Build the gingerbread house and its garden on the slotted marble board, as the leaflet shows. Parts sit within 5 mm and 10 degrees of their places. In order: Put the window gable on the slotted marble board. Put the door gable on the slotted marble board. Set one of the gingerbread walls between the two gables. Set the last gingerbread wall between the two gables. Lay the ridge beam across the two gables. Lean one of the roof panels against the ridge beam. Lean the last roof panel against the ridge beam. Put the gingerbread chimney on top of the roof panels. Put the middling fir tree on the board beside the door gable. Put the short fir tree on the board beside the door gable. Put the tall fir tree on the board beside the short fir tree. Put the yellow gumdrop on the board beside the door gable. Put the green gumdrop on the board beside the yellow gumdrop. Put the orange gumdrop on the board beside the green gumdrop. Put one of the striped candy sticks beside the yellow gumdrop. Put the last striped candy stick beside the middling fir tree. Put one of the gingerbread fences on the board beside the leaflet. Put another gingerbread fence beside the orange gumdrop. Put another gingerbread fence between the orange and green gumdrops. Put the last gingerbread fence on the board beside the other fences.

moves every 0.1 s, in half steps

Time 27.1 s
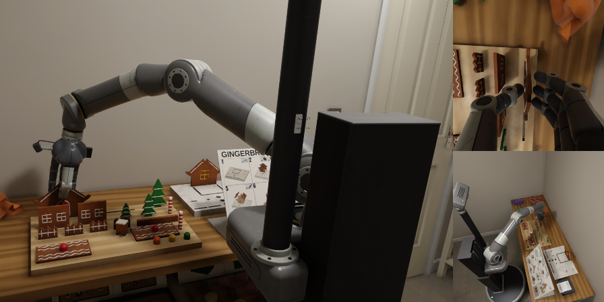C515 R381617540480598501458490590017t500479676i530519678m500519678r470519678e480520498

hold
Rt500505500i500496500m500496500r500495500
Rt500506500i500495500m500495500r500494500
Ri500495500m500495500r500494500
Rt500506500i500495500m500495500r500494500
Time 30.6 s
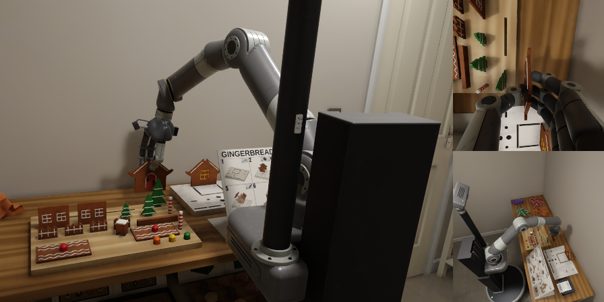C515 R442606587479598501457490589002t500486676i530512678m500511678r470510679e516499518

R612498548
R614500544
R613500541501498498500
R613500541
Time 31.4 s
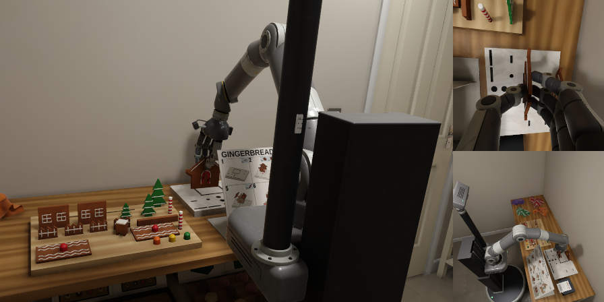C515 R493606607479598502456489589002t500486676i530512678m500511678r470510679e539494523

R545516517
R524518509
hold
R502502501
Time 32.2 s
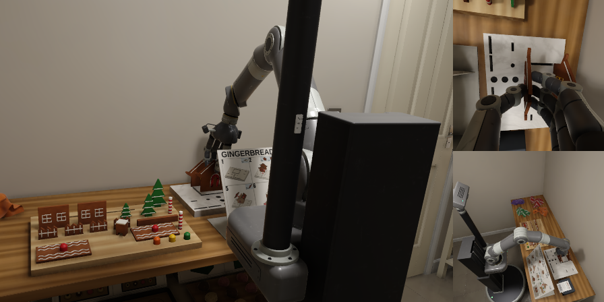C515 R500609610480598502456489589002t500486676i530512678m500511678r470510679e542495525

R502506505
R501508507499498497500
R501508507
R500510504
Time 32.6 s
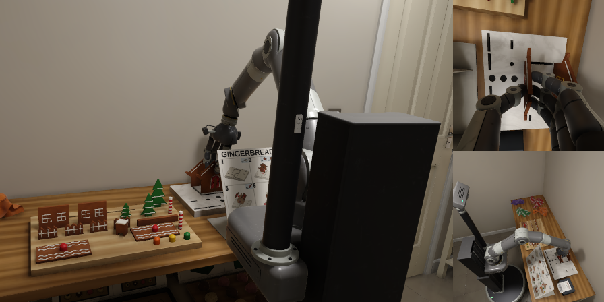C515 R500611611481598501454490588002t500486676i530512678m500511678r470510679e541497527

R501510503
R502510501
R500510500
R500510500
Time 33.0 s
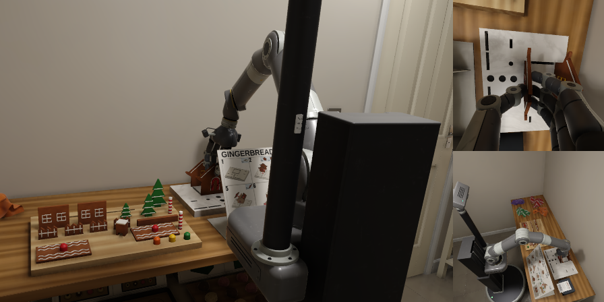C515 R500614611481598501454490588002t500486676i530512678m500511678r470510679e541498528

R500510500
R501510498
R501510498
R500510500
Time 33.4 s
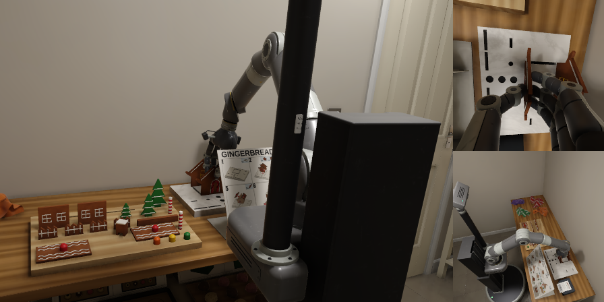C515 R501616611481598501454490588002t500486676i530512678m500511678r470510679e541499529

R500508500
R500504500
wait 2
Rt500507497i500496499m500497499r500496498
Rt500501500i500499500m500499500r500499500
Rt500499500i500501500m500501500r500501500
Rt500497500i500503500m500503500r500503500
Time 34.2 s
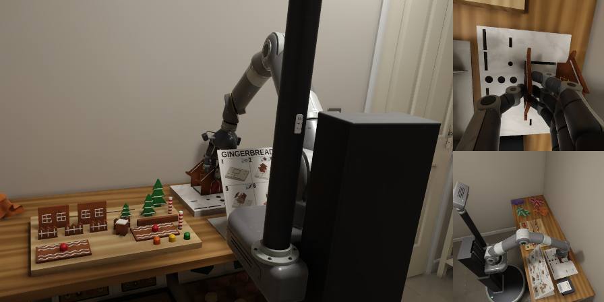C515 R501617611481598501455490588004t500485676i530512678m500512678r470511679e541500529

Rt500496500i500504500m500504500r500504500
Rt500494500i500507500m500506500r500508500
Ri500504500
Rr500504500
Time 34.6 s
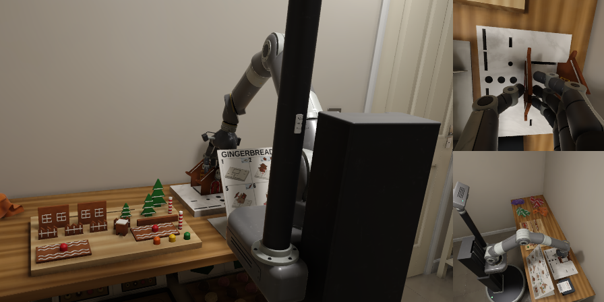C515 R501617611481598501454490588015t500480676i530518678m500518678r470518679e541500529

Rt500499499r500501499
hold
R500490500
R500470500
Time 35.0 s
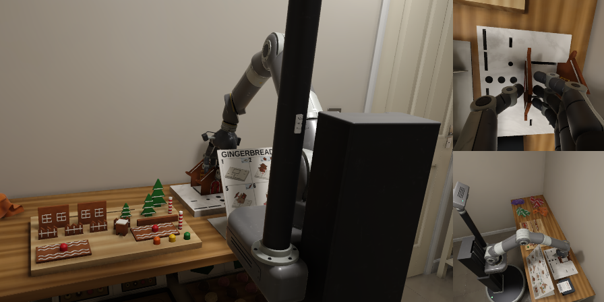C515 R501616611481598501455490589017t500479676i530518678m500519678r470519678e541499529

R500450500500498500500
R500436500
R498436499
R490448493
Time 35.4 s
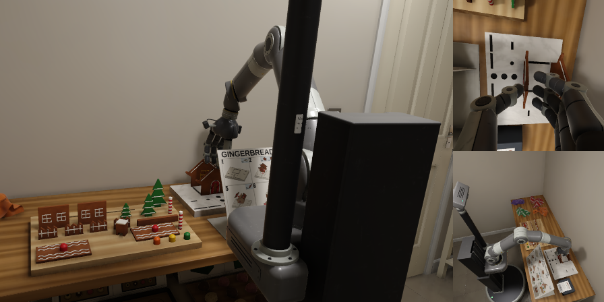C515 R500605611481598501454490588017t500479675i530519678m500519678r470519678e542495525

R476462480
R455472464501500498500
R433480445502502496500
R414486429503502495500
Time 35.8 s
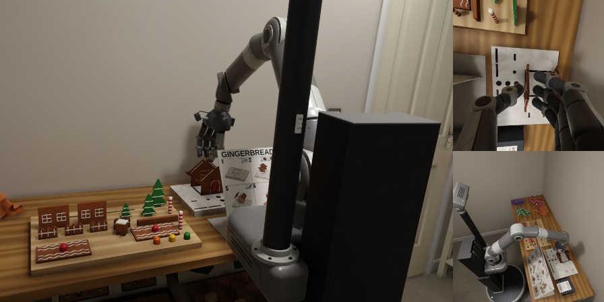C515 R491597603482598502454490588017t500479675i530518678m500519678r470519678e538490518

R405490421
R401492419502502496500
R403496420503502495500
R401500419503500495500
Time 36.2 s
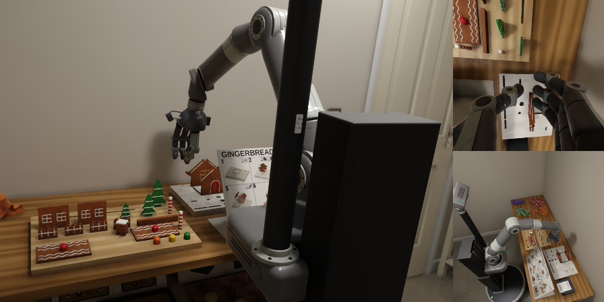C515 R469595586485599504455490589017t500479675i530518678m500519678r470519678e529485508

R397504417502500496500
R400508416502502496500
R402514417503502495500
R401520419
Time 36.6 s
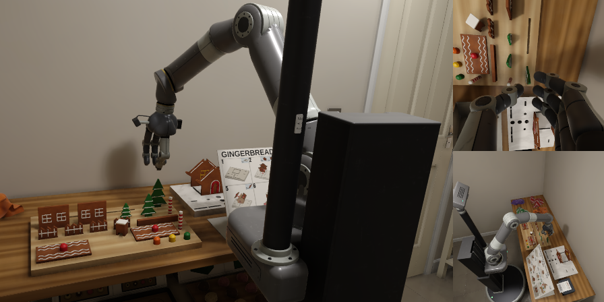C515 R447597567489599506456490589017t500479675i530518678m500519678r470519678e518486501

R401524419502500496500
R403528420502500496500
R401530419502500496500
R405532421502502496500
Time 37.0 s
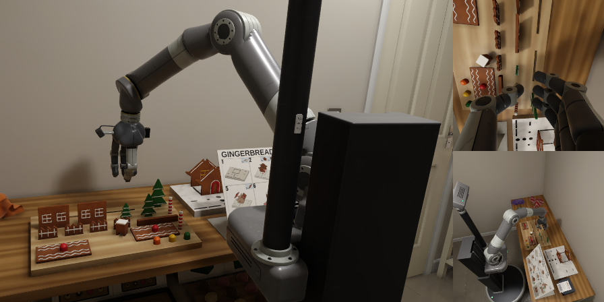C515 R425603549493599507456490589017t500479675i530518678m500519678r470519678e505491496

R411534426503502497500
R424532436503500497500
R443532452
R464530472500500500500
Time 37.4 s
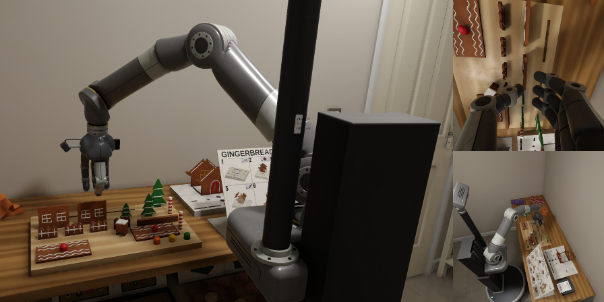C515 R408611535496600509456490589017t500479675i530518678m500519678r470519678e492500491

R483522485
R495510496
hold
hold
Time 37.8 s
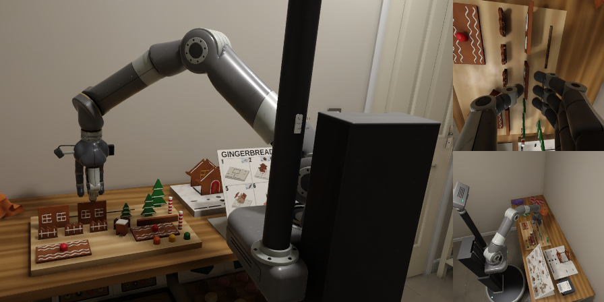C515 R406614534496600509456490589017t500479675i530518678m500519678r470519678e490502491

R500500500
R500506500
R500516500
R500528500
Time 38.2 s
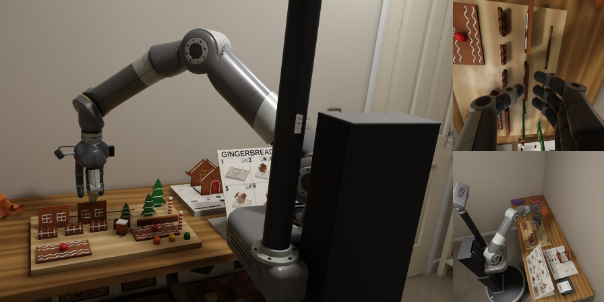C515 R406615534495600509456490589017t500479675i530518678m500519678r470519678e489502491

R500536500
R500534500
R502526501
R502514501
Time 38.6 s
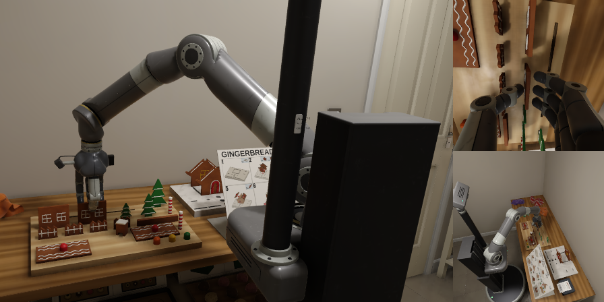C515 R406623534496600509456490589017t500479675i530518678m500519678r470519678e487505492

R503506499
hold
R500500500
Rt500504500i500495500m500494500r500495500
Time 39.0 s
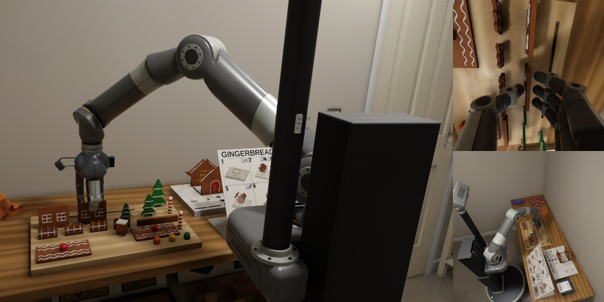C515 R406623534495600509456490589017t500479675i530518678m500519678r470519678e487506492

hold
Rt500504500i500495500m500494500r500495500
Rt500504501i500494500m500494500r500495500
Rt500504500i500495500m500494500r500495500
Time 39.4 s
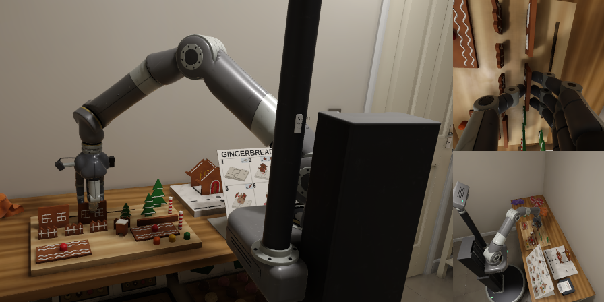C515 R406623534495600509456490589005t500483676i530512678m500511679r470513678e487506492

Rt500501500i500494500m500495500r500495500
Rt500499500i500499499m500499499r500495500
Rt500505498i500498498m500497498r500499499
Rt500511496i500497498m500495498r500499499
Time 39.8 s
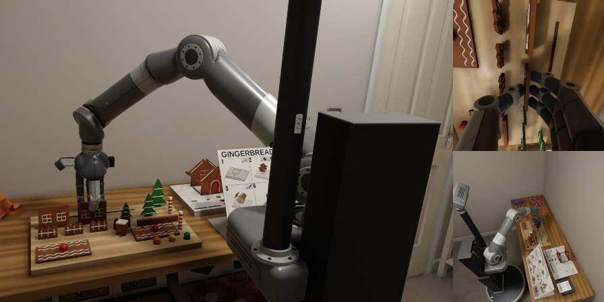C515 R406623534495600509456490589004t500483676i530510678m500510678r470510678e487506492

Rt500514495i500494498m500493498r500497498
Rm500493497
Rr500495498
hold
hold
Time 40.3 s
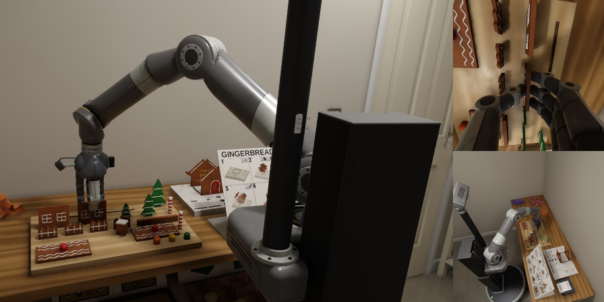C515 R406623534495600509456490589002t500485676i530510678m500510678r470510678e487506492

R500484500
R500470500
R500462500
R502462501
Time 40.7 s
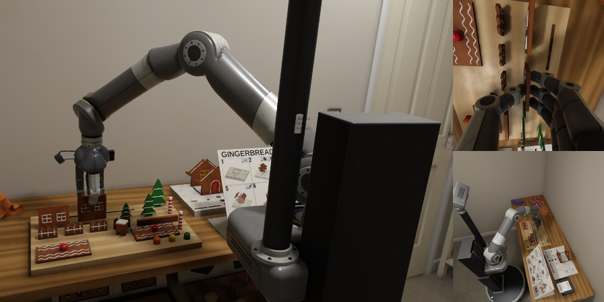C515 R406617534495599509456490589002t500485676i530510678m500510678r470510678e489503492

R507466510
R512474521500498500500
R520480538500488500500
R528484553500474500500
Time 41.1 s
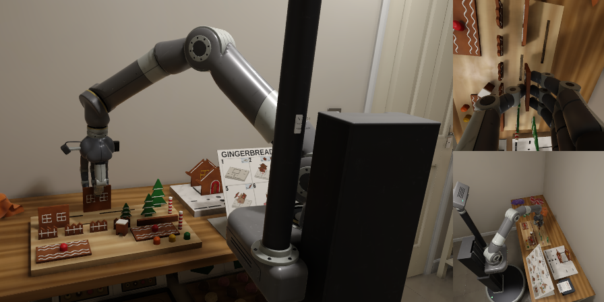C515 R409612540495599509450490586002t500485676i530510678m500510678r470510678e492501493

R542486577500462500500
R555484600500452500500
R561482610500450500500
R565482612500450500500
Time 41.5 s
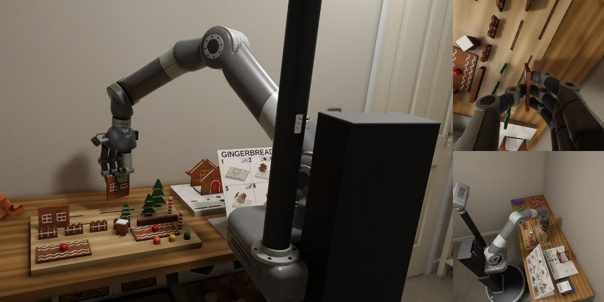C515 R421608561492599507423490563002t500485676i530510678m500510678r470510678e501500505

R569482609500448500500
R575482605500448500500
R583482602500448500500
R588482596500448500500
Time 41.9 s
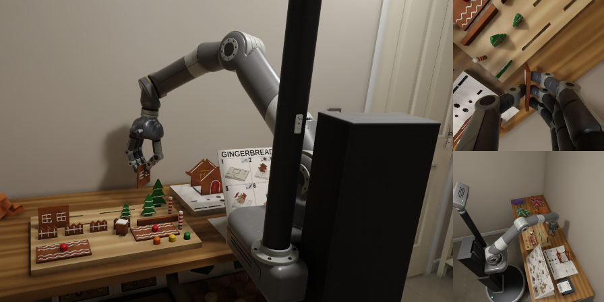C515 R438604584490599503404489527002t500485676i530510678m500510678r470510678e512502518

R594482588500448500500
R599482581500448500500
R604482575500448500500
R606484571500448500500
